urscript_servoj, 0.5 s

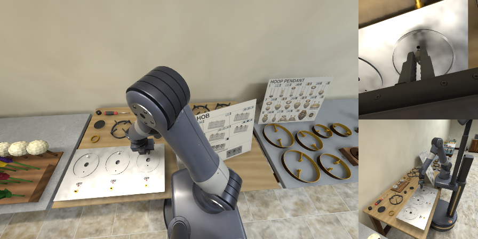R joints -54 40 103 0 37 54, 289 313 103, 0 0 -100, 0 -100 0, 10. Torso joints 582. Base. Camera 13 148 778, 59 -5 -81, -9 -100 0
servoj([-0.9371, 0.6988, 1.8050, 0.0030, 0.6410, 0.9396])
rq_move(231)
set_torso([0.582])
set_base([0.000, 0.000, 0.0000])

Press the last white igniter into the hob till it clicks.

servoj([-0.9308, 0.7566, 1.8093, 0.0109, 0.5724, 0.9265])
rq_move(255)
set_base([0.000, 0.000, -0.0001])
